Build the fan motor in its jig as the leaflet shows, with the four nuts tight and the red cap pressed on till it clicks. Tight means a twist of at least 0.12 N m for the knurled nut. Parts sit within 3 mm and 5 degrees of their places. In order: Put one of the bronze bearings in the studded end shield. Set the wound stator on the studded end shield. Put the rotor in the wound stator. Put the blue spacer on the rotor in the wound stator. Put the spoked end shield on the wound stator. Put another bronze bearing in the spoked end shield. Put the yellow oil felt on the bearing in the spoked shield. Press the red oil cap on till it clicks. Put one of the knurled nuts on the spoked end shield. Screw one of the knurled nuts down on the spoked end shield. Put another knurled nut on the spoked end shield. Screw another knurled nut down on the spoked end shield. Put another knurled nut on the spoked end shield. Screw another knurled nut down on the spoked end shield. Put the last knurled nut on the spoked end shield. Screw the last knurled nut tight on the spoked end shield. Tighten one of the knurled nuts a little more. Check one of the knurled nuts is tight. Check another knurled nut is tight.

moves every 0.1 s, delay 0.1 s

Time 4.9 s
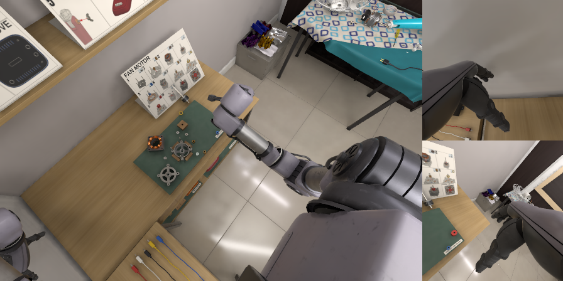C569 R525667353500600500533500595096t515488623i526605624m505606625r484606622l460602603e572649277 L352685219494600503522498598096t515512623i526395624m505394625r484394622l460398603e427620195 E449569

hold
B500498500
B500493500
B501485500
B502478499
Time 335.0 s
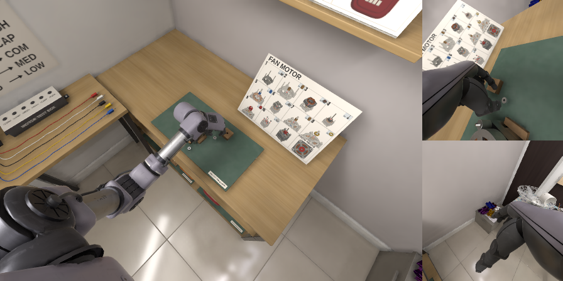C563 R609646216512594532594500465096t515488623i526605624m505606625r484606622l460602603e531653168 L506691354500599514401503484014t514474624i522434625m505457574r489460566l473462560e437648279 E543563

L500505501
L500514502
L500519502
L499517502
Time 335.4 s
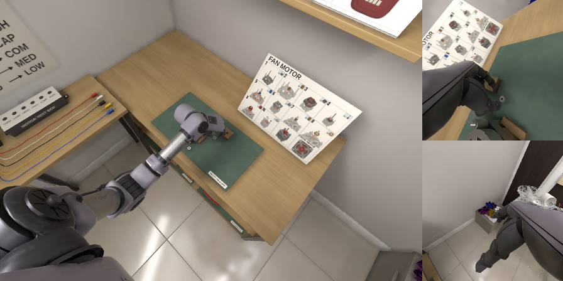C563 R609646216512594532594500465096t515488623i526605624m505606625r484606622l460602603e531653168 L506696355500599514401503484014t514474624i522434625m505457574r489460566l473462560e438648279 E543563

L499514501
L500512501
L501508501
hold
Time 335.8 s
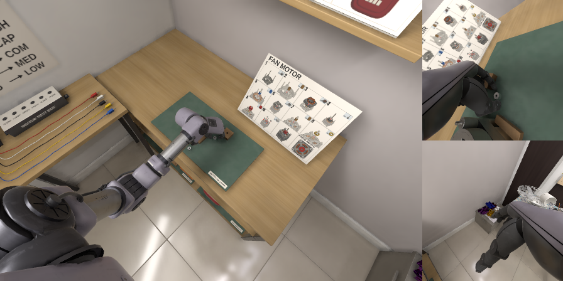C563 R609646216512594532594500465096t515488623i526605624m505606625r484606622l460602603e531653168 L506701356500599514401503484014t514474624i522434625m505457574r489460566l473462560e439648279 E543563

L500501500
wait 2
Lt501497500i500502500
Lt501496500i500504500
L500497500
L500492500t500497500i500504500
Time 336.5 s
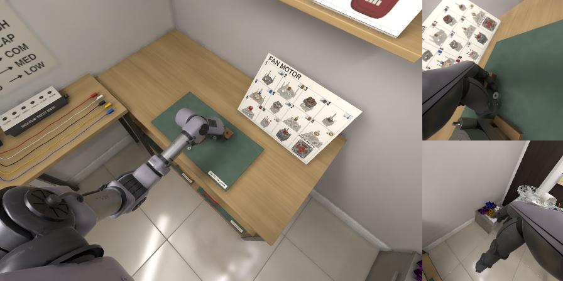C563 R609646216512594532594500465096t515488623i526605624m505606625r484606622l460602603e531653168 L506701356500599514401503484010t515471624i522436625m505457574r489460566l473462560e439648279 E543563

L500485500t500497500i500504500
L500478500i500504500
L500480500t500497500i500504500
Lt500497500i500504500
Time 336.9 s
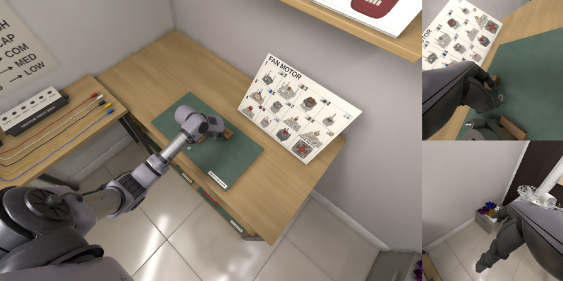C563 R609646216512594532594500465096t515488623i526605624m505606625r484606622l460602603e531653168 L506694356501599514401503484004t515468624i522441625m505457574r489460566l473462560e438648280 E543563

L499498500t500497500i500504500
Lt500497500i500505500
Lt500497500i500505500
Lt500497500i500505500
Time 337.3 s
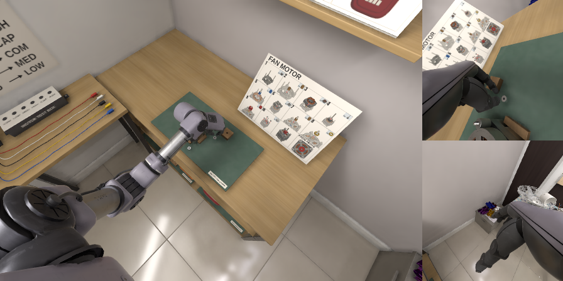C563 R609646216512594532594500465096t515488623i526605624m505606625r484606622l460602603e531653168 L506692356500599514401503484000t515464624i521446626m505457574r489460566l473462560e437648280 E543563

Lt500497501
Lt500503501i501493500
Lt500507500i501489500
Lt500511500i502486500
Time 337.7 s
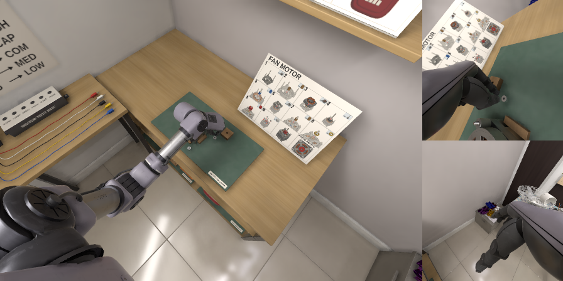C563 R609646216512594532594500465096t515488623i526605624m505606625r484606622l460602603e531653168 L506692356500599514401503484000t515462625i521448626m505457574r489460566l473462560e437648280 E543563

hold
hold
hold
hold
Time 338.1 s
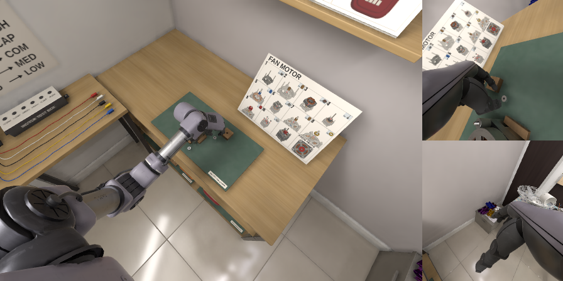C563 R609646216512594532594500465096t515488623i526605624m505606625r484606622l460602603e531653168 L506692356500599514401503484013t515473625i522434626m505457574r489460566l473462560e437648280 E543563

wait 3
L500504500
L500511499
L500514499
L499514499
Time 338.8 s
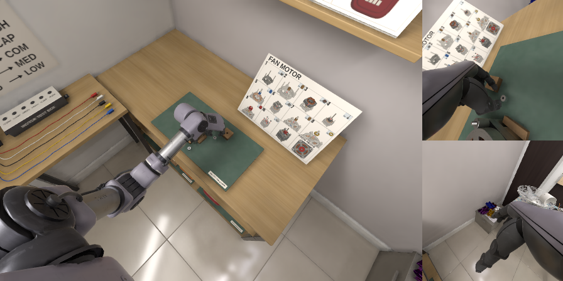C563 R609646216512594532594500465096t515488623i526605624m505606625r484606622l460602603e531653168 L506695356500599514401503484013t515473625i522434626m505457574r489460566l473462560e438648280 E543563

L500512501
L500512501
L501508501
hold
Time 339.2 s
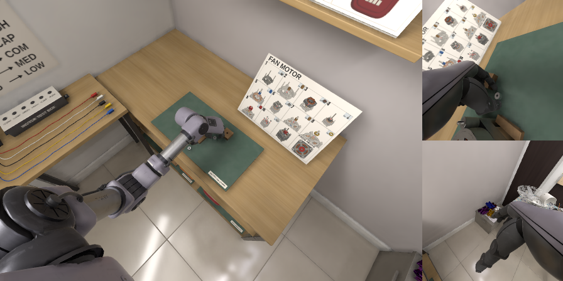C563 R609646216512594532594500465096t515488623i526605624m505606625r484606622l460602603e531653168 L506701356500599514401503484013t515473625i522434626m505457574r489460566l473462560e439648280 E543563

hold
hold
Lt500495500i500505500
Lt500493500i500506500
Li500506500
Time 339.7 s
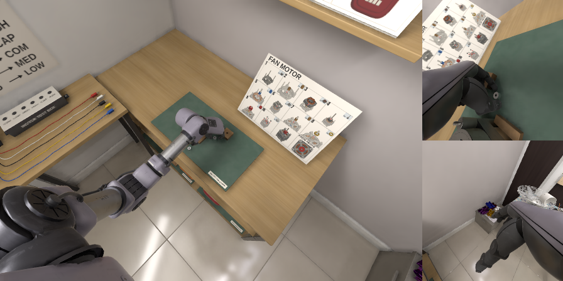C563 R609646216512594532594500465096t515488623i526605624m505606625r484606622l460602603e531653168 L506701356500599514401503484010t515471625i522437626m505457574r489460566l473462560e439648279 E543563

Lt500494500i499506500
Lt500498499i499507499
Lt501495498i500505498l500500499
L499501500t501493497i499506497m500500497r500500497l500500497
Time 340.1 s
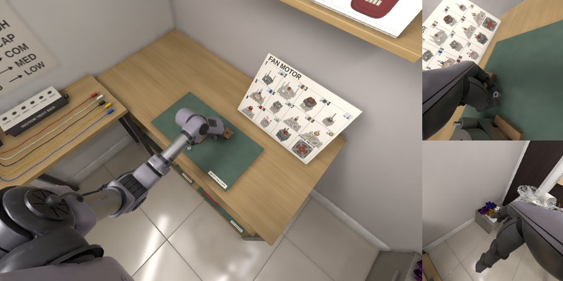C563 R609646216512594532594500465096t515488623i526605624m505606625r484606622l460602603e531653168 L506701356501599514401503484004t515468625i521442626m505457574r489460566l473462560e439648279 E543563

Lt501492498
Lt501492498i499507498m500500497r500500497
Lm500500497r500500497l500500498
hold
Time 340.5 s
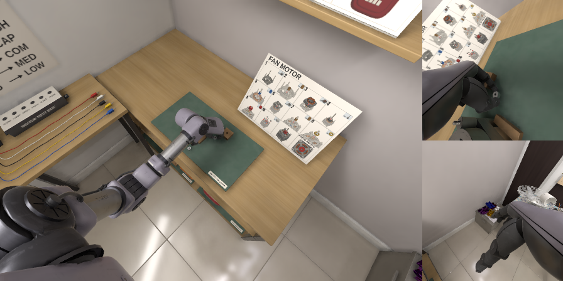C563 R609646216512594532594500465096t515488623i526605624m505606625r484606622l460602603e531653168 L506701356501599514401503484003t514466624i521441626m505456571r489460563l473462557e439648279 E543563

Lm500500497r500499497l500499498
hold
hold
L500495500
L500488500
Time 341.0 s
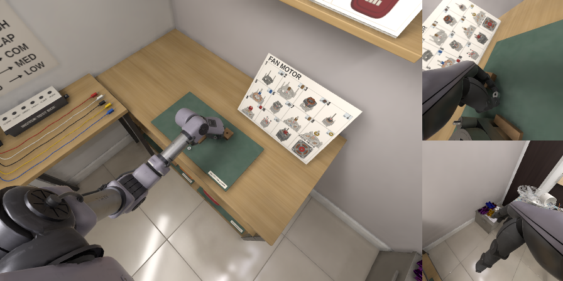C563 R609646216512594532594500465096t515488623i526605624m505606625r484606622l460602603e531653168 L506701356500599514401503484003t514466624i521441626m505456567r488459559l473461554e439648280 E543563

L500481500
L500477500
L500485500
hold
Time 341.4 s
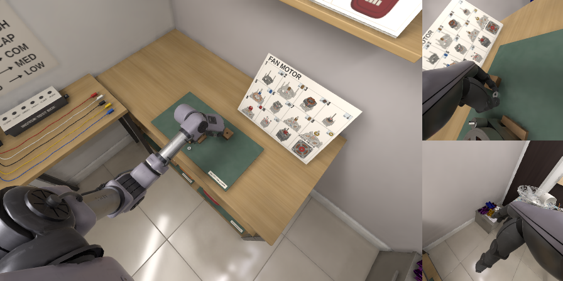C563 R609646216512594532594500465096t515488623i526605624m505606625r484606622l460602603e531653168 L506693356501599514401503484003t514466624i521441626m505456567r488459559l473461554e437648280 E543563

Lt503493499m500499499r500499499l500500499
hold
L500498501500498499500
L499488501500492499500
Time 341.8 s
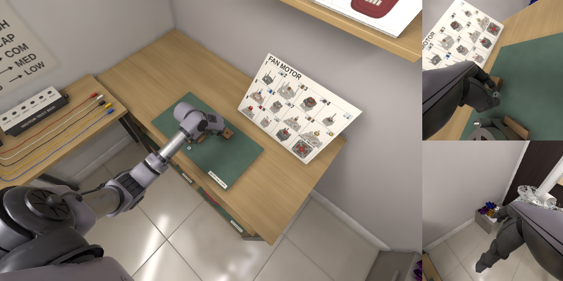C563 R609646216512594532594500465096t515488623i526605624m505606625r484606622l460602603e531653168 L506692356501599514401503484003t515467625i521441626m505456566r488458558l473461554e437648280 E543563

L498477501500485500500
L497472501500482500500
L497472501500482500500
L497473502500482501500
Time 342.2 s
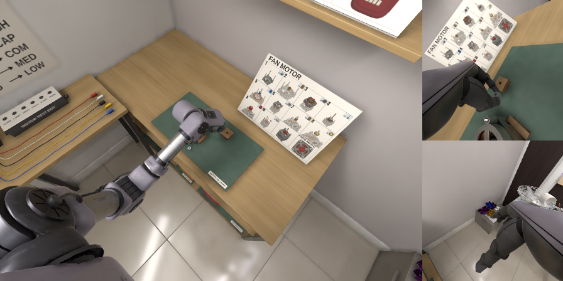C563 R609646216512594532594500465096t515488623i526605624m505606625r484606622l460602603e531653168 L504682356498599514407504463003t515467625i521441626m505455566r488458558l473461553e437649277 E543563

L496474502500482501500
L492480504500482500500
L487487507500482500500
L480494509500482501500
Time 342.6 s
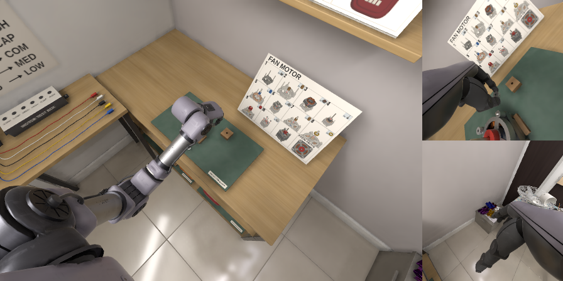C563 R609646216512594532594500465096t515488623i526605624m505606625r484606622l460602603e531653168 L501672358494599513421504439003t515467625i521441626m505455566r488458558l473461553e439649276 E543563

L478498510500483501500
L485500506500490500500
hold
hold
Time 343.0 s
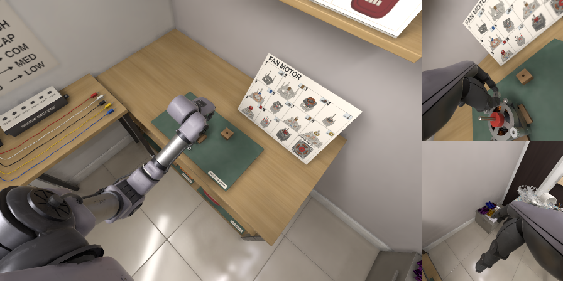C563 R609646216512594532594500465096t515488623i526605624m505606625r484606622l460602603e531653168 L494671361492599511434503425003t515467625i521441626m505455566r488458558l473461553e436649276 E543563

hold
hold
L498508502
L497515503500499500500
